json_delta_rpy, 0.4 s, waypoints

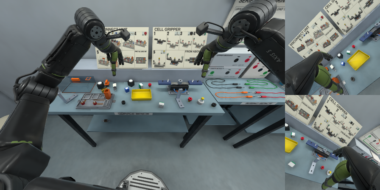R 555 -200 302, 0 0 -100, 100 0 0, 96, tips 15 -12 123, 21 106 124, 4 106 125, -13 107 122, -28 104 102. L 537 205 283, 0 0 -100, -100 0 0, 96, tips 15 11 123, 23 -104 125, 6 -105 125, -10 -40 68, -22 -39 61. Base. Camera 105 12 528, 71 10 -70, 15 -99 0

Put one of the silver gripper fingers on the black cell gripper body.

{"right": {"position": {"x": 0.0, "y": -0.3, "z": -0.1}}, "left": {"position": {"x": -6.9, "y": 46.8, "z": -17.3}, "rotation": {"roll": 0.1, "pitch": 0.1, "yaw": -1.8}, "grip": 0.60, "thumb": {"thumb_x": -0.1, "thumb_y": -22.5, "thumb_z": 1.0}, "index": {"index_x": 0.6, "index_y": 24.0, "index_z": 0.8}, "middle": {"middle_x": 0.0, "middle_y": 22.0, "middle_z": 0.0}, "ring": {"ring_x": 0.0, "ring_y": -0.4, "ring_z": -1.8}, "little": {"little_x": 0.2, "little_y": 0.0, "little_z": -1.5}}}
